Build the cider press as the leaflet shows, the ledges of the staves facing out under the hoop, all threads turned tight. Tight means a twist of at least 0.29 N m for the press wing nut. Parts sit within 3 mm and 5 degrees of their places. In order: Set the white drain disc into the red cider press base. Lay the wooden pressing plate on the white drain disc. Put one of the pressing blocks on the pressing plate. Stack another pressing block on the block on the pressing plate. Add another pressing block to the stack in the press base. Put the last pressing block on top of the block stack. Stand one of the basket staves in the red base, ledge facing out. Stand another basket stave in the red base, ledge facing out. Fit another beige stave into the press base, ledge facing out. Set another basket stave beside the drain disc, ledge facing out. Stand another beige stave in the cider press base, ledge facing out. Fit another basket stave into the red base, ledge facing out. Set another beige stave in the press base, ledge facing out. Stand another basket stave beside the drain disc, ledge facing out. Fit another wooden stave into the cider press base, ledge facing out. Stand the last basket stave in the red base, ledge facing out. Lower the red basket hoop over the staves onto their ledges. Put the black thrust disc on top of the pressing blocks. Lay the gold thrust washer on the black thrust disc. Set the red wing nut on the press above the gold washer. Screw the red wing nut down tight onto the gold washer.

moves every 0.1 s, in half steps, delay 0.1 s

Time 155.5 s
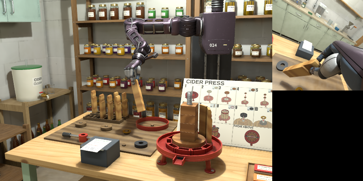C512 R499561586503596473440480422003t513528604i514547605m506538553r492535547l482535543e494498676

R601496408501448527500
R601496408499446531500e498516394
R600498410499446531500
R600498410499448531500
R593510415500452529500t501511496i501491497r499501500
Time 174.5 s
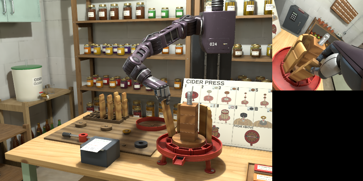C512 R526571532528596492574473438002t512528604i514548605m505538553r491536547l481535542e519519607

R502508501503514499500
R496506502503512499500
R491502503
R494500501
R502504501
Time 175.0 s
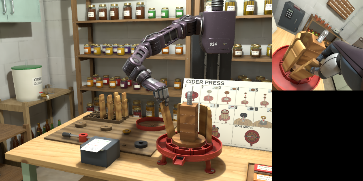C512 R525572531527596492569474433002t512528604i514548605m505538553r491536547l481535542e518520609

R513504499503500507500
R521502497504500512500t503511497
R525500498503500517500
R523500498505502515500e487482506
R516498501503502509500
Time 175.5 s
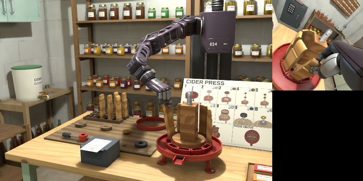C512 R528573531520598494571482432002t513528604i514548605m505538553r491536547l481535542e517519609

hold
hold
R502498501
hold
hold
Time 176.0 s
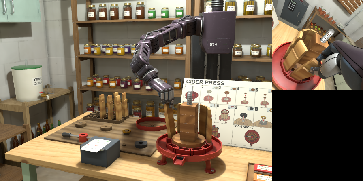C512 R529574530517598495571484431002t513528604i514548605m505538553r491536547l481535542e516517609

R513502499502498508500
R524508496503498517500
R530510494506498520500
R528508494506498520500
R517504497
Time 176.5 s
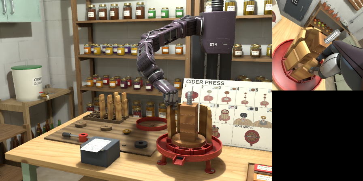C512 R533575529507600498573494432002t513528604i514548605m505538553r491536547l481535542e517516608

Rt500509497i501491497
Rt500503499i500497499
Rt500499500i500501500
Rt500497500i500503500
Rt501495500i500505500
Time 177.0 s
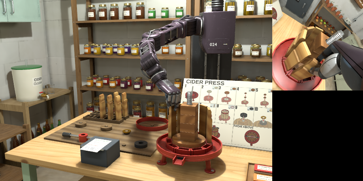C512 R534576529503600499574497432004t513527604i513549605m505538553r491536547l481535542e518515607

Rt500494500i499507500m500499504r500499503l500499503
R503498502t500497500i499505500m500499503
Rm500499506r500498506l501498505
R503494502m500500504r500499503l500499502
R503474502l501498503
